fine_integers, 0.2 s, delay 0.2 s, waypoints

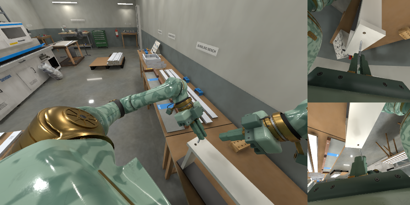R 400 50 378, -14 56 -82, -97 -25 0, 0. L 379 110 344, 1 -74 -67, 100 -1 2, 9. Base. Head 48 39. Camera 88 64 691, 52 58 -63, 74 -67 0
40028,5030,37835,-21201,16449,6684,0,37861,10981,34432,17409,17032,-7495,852,0,0,0,8388,6819

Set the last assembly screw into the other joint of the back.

39988,5023,37798,-21213,16524,6708,0,38101,11253,33352,17388,17041,-7495,0,7,-41,10,8384,6818
